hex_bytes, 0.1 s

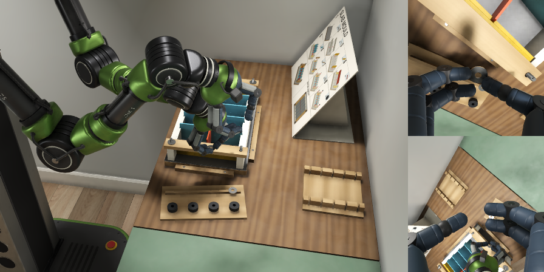R 84 636 790, 46 89 -6, -76 36 -55, 21, tips 0 -19 130, 12 18 131, -12 19 131. L 17 864 966, 3 100 1, 92 -3 39, 9, tips 0 15 129, 12 -14 131, -12 -7 129. Base. Camera 1833, 0 64 76, 100 0 0

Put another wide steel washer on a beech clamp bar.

7FC7FD7FF800800800D5E8008008008008008008008008009408837AD80880A73BF66800800800800800800800800800800800800
